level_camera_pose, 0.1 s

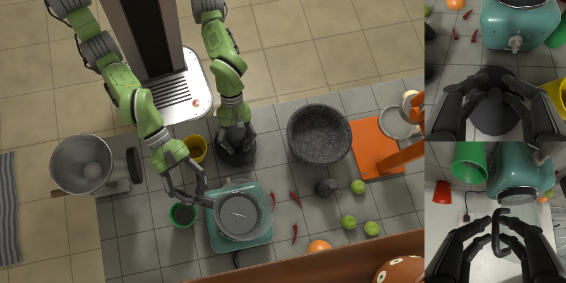R -42 881 116, 51 44 -74, 83 -1 56, 10, tips 18 -13 147, 18 13 146, -18 14 147, -18 -13 147. L 74 1026 282, 13 81 -57, -98 0 -21, 23, tips 18 20 147, 18 -19 146, -18 -20 147, -18 20 147. Camera 2043, 0 96 27, 100 0 0
R489720279551544426583499556010t500500500i500500500m500500500r500500500 L518756321513581443402500479023t500500500i500500500m500500500r500500500

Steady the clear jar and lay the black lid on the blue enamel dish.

Rm500492497r500510496 L519757321513581443402500479023m500509498r500492498
